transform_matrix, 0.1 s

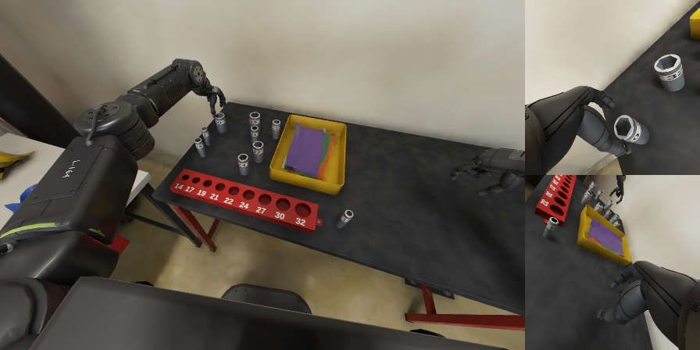R 419 -420 178, 10 -10 -99, 70 71 0, 25, tips 12 13 105, 13 66 105, 5 37 62, -8 34 56, -18 33 50. L 744 278 104, 0 0 -100, -99 16 0, 63, tips 12 -2 105, 20 -77 105, 5 -77 105, -8 -34 56, -17 -33 50. Base. Head 8 52. Camera 128 9 504, 61 9 -79, 14 -99 0
right matrix: -0.705 0.703 0.097 0.419 0.696 0.711 -0.095 -0.420 -0.136 0.001 -0.991 0.178; gripper: 0.025; thumb: 0.012 0.013 0.105; index: 0.013 0.066 0.105; middle: 0.005 0.037 0.062; ring: -0.008 0.034 0.056; little: -0.018 0.033 0.050
left matrix: -0.164 -0.987 -0.003 0.744 -0.987 0.164 0.000 0.278 0.000 0.003 -1.000 0.104; gripper: 0.063; thumb: 0.012 -0.002 0.105; index: 0.020 -0.077 0.105; middle: 0.005 -0.077 0.105; ring: -0.008 -0.034 0.056; little: -0.017 -0.033 0.050
base: 0.000 0.000 0.000
head: 0.140 0.907

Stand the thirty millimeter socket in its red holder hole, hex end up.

right thumb: 0.012 0.014 0.105; index: 0.013 0.065 0.105; ring: -0.008 0.034 0.055
left matrix: -0.164 -0.987 -0.003 0.745 -0.987 0.164 0.000 0.278 0.000 0.003 -1.000 0.100; thumb: 0.013 -0.002 0.105; index: 0.020 -0.078 0.105; middle: 0.005 -0.076 0.105; ring: -0.009 -0.034 0.055
head: 0.141 0.907
